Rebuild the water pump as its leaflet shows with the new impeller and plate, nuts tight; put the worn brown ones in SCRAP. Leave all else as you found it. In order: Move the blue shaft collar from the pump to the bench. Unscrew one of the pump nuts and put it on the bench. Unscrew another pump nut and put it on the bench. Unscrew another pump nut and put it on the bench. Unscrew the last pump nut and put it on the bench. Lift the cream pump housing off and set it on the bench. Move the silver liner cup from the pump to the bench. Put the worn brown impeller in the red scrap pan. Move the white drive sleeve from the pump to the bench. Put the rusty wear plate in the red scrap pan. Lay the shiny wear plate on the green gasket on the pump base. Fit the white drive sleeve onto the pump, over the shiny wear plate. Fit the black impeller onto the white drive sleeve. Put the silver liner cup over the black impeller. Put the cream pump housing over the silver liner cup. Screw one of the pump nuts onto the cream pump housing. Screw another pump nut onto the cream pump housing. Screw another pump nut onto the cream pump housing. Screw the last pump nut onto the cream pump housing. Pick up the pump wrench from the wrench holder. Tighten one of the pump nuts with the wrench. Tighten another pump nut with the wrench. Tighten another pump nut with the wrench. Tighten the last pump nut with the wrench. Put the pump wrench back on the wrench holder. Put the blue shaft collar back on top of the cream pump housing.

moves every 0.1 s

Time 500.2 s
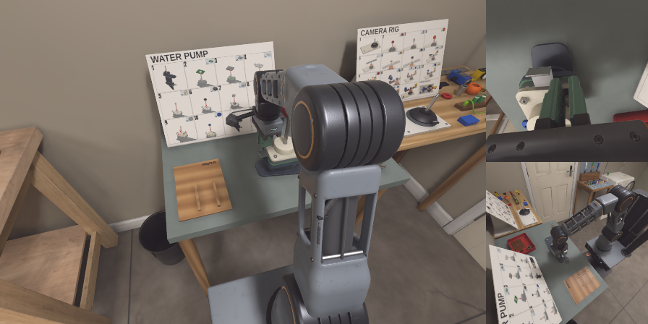C548 R517624379500600500476500597009e529543302 E486549

R500500508500561500500
R502500508500561500500
R503500507500561500500
R505500506501561500500
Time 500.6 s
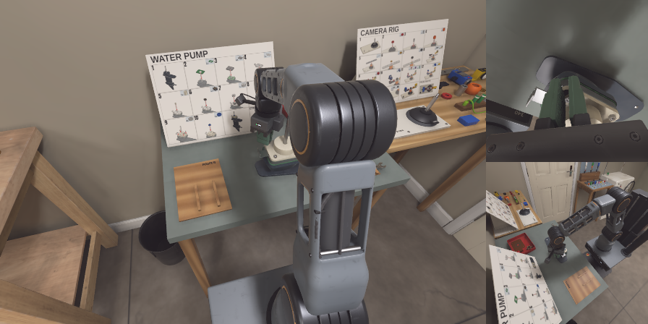C548 R518624382500600499560500580009e529544305 E486549

R506500505501557500500
R506500503500551500500
R504500502500536500510
R502500501500517500506
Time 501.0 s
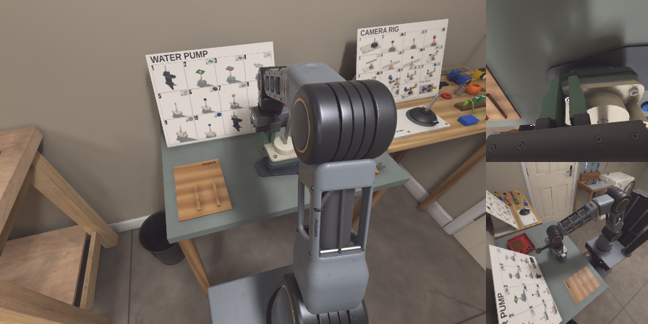C548 R520624384500600500596500529009e529544306 E486549

hold
hold
hold
hold
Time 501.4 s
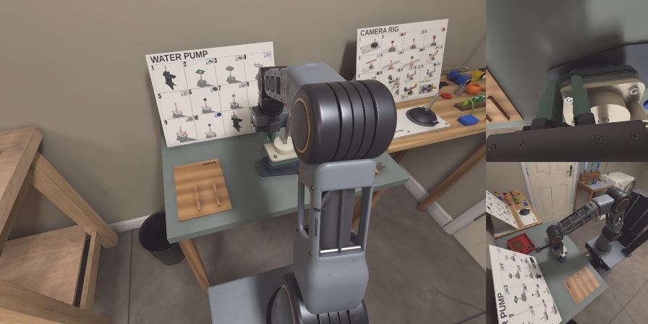C548 R520624384500600500596500528015e529544306 E486549

R499500499500487500500
R496500497500463500500
R494500496500446500500
R495500495500440500500
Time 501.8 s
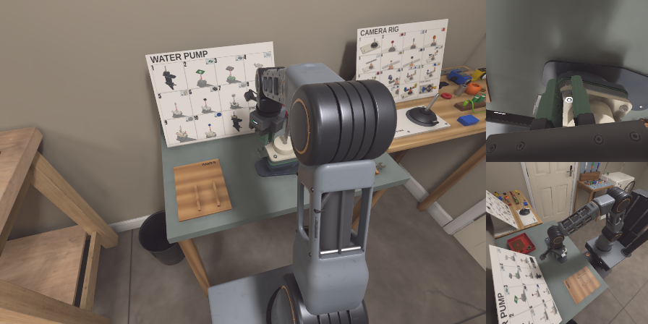C548 R518624383500600500567500574015e529544305 E486549

R497500494500438500500
R498500493500438500500
R499500493501439500500
R500499493501439500500
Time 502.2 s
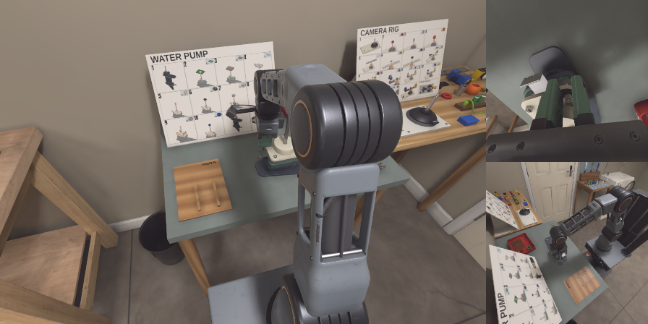C548 R518624380500600500484500599015e529543303 E486549

R502500493500442500500
R503500494500449500500
R503500496500464500485
R501500498500483500500
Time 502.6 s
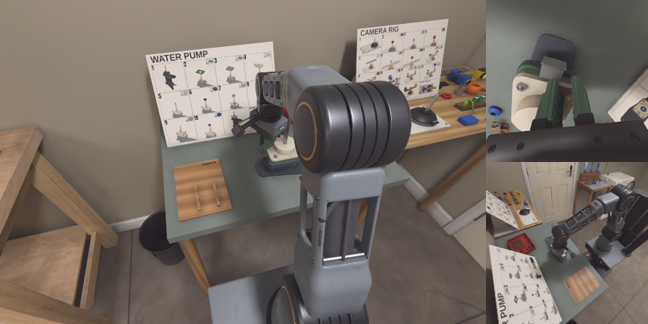C548 R518624378500600500429499570015e529542301 E486549

hold
hold
hold
hold
R499500502500513500500
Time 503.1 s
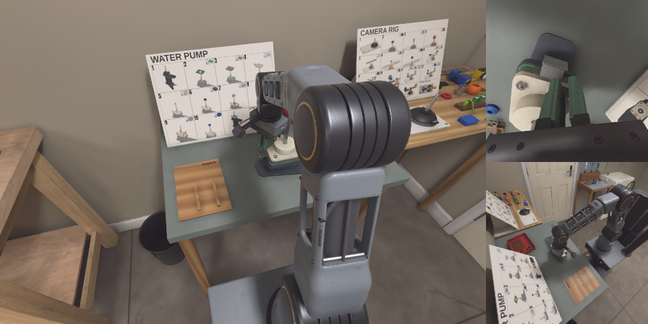C548 R518624378500600500428500569009e529542301 E486549

R498500504500537500500
R497500507500554500500
R498500508500560500500
R500500508500561500500
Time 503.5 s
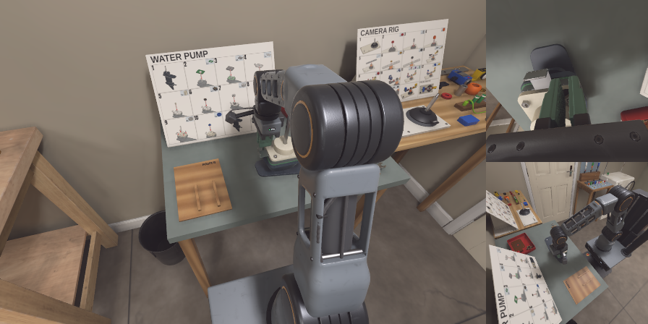C548 R517624380500600500487500599009e529543303 E486549

R502500508500562500500
R503500507500561500500
R505500506500561500500
R506500505500557500500
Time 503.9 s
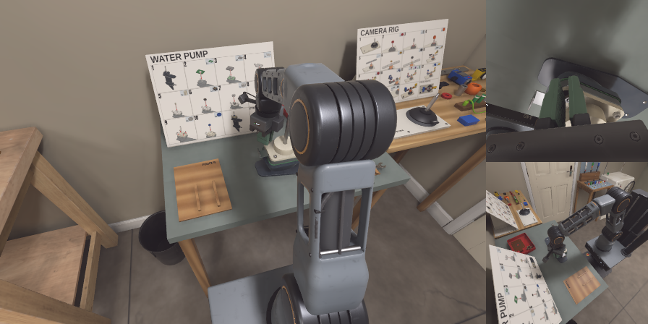C548 R518624383500600500569501573009e529544305 E486549

R506500503500551499500
R505500502500536499500
R502500501500517500500
R501500500
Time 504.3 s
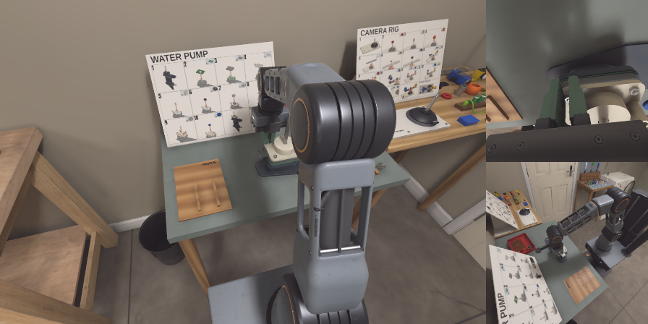C548 R520624384500600500596500528009e530545306 E486549

hold
hold
R500500500500500500510
R500500500500500500506
hold
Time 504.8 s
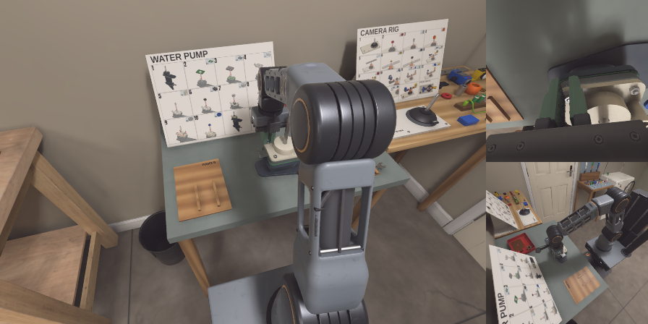C548 R520624384500600500596500528014e529545306 E486549

hold
hold
hold
R499499499500487500500
R496499498500463500500
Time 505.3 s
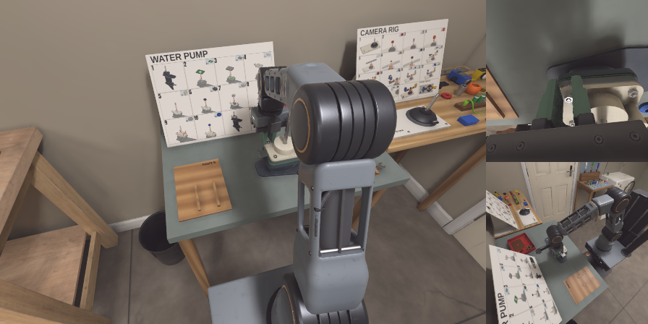C548 R520624384500600500591500540015e529544306 E486549

R494500496500445500500
R495501495500439500500
R497500494501439500500
R498500493501439500500
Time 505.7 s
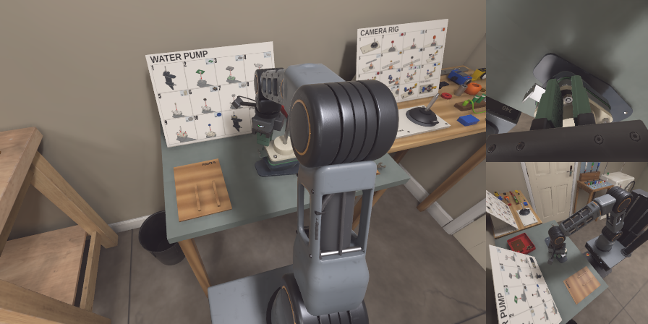C548 R518624381500600500528500596015e529544304 E486549

R499500492500439500500
R500500493500439500500
R502500493500442500500
R503499494500449500500
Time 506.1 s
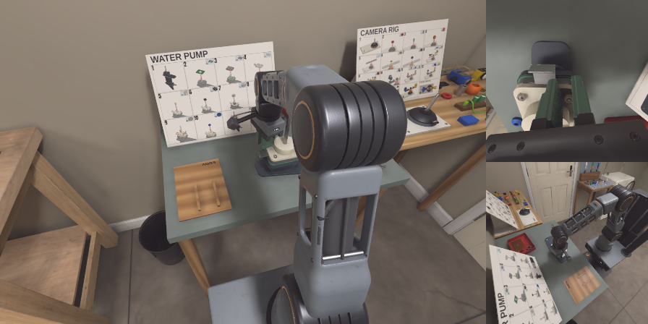C548 R518624378500600500446500584015e529542302 E486549

R503500496500464500485
R501500499500483500500
hold
hold
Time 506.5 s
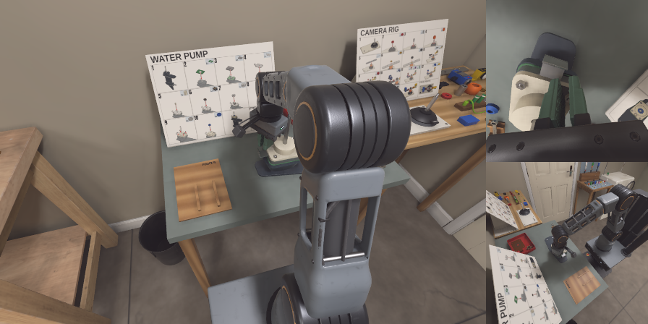C548 R518624378500600500428500569009e529542301 E486549

R500500500500500500500
hold
R499500501500513500500
R497500504500537500500
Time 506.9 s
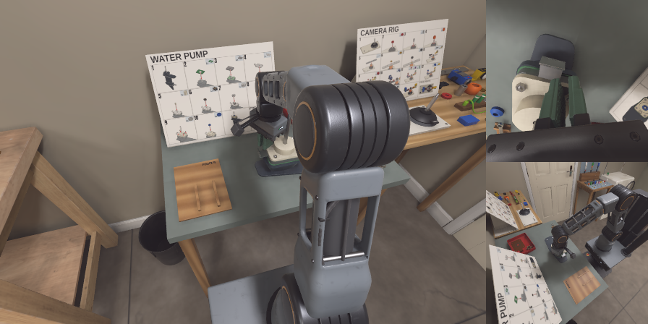C548 R518624378500600500438500578009e529542301 E486549

R497500506500555500500
R498500507500561500500
R500500508500561500500
R501500508500561500500
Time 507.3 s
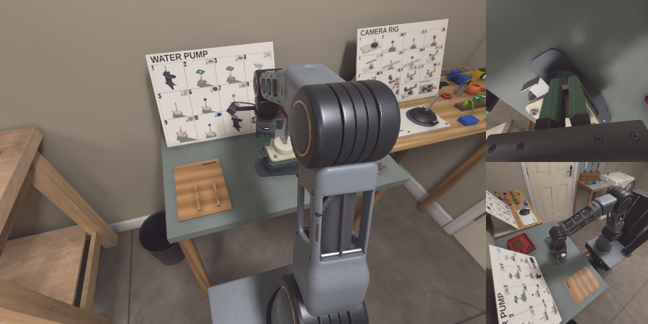C548 R517624381500600499520500598009e529543303 E486549

R503500507500561500500
R504500506501561500500
R505500505501557500500
R505500504500551500500
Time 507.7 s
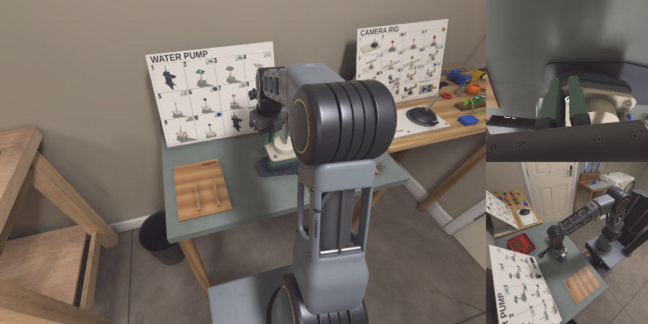C548 R519624383500600500587500550009e529544305 E486549

R504500502500536500510
R502500501500517500506
hold
hold
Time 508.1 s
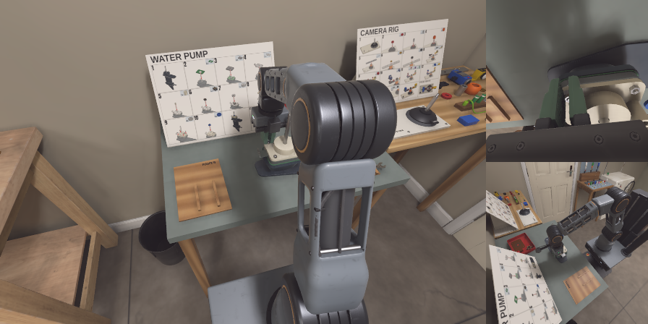C548 R520624384500600500596500528010e529544306 E486549

hold
hold
R499500499500487500500
R496500498500463500500
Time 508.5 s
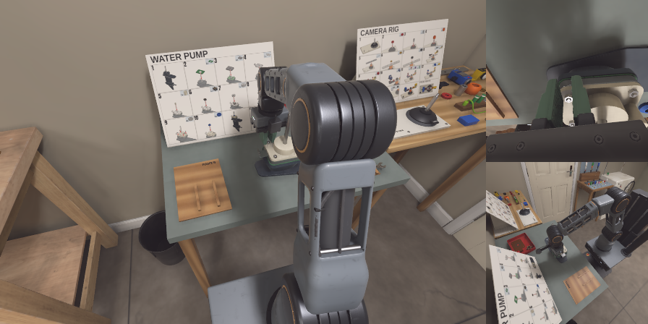C548 R520624383500600500591500541015e529544306 E486549

R494500496500446500500
R495500495500440500500
R497500494500439500500
R498500493500438500500
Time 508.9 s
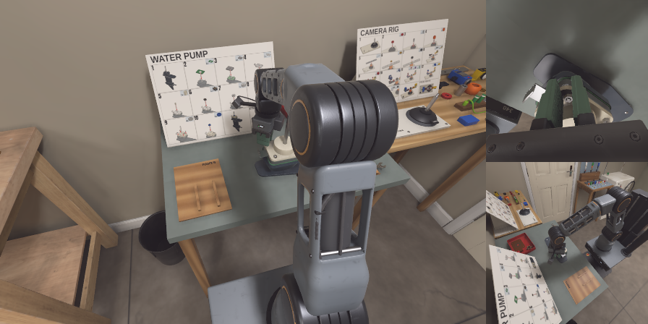C548 R518624381500600500528500596015e529544304 E486549

R499500492500438500500
R500500493501439500500
R502500493500443500500
R503500495500449500500
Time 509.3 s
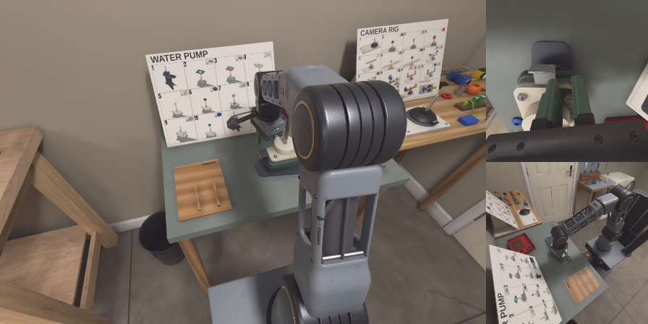C548 R518624378500600500446500584015e529542302 E486549

R503500496500464500485
R501500498500483500500
R500500500500495500500
hold
